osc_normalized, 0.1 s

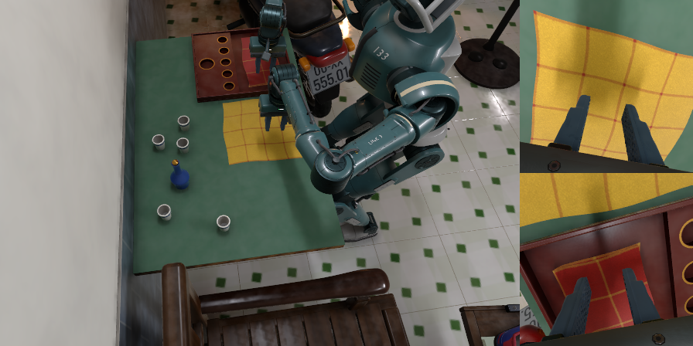R 394 -161 74, 7 -2 -100, 100 -2 7, 36. L 398 83 76, 8 1 -100, 100 -1 8, 36. Base. Camera 560 827 1067, -8 -51 -86, -99 14 1

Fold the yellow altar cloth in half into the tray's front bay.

[0.040, 0.108, 0.008, 0.000, 0.026, -0.001, 0.35, 0.039, 0.125, 0.007, 0.004, 0.023, -0.001, 0.34, 0.000, 0.000, 0.000]
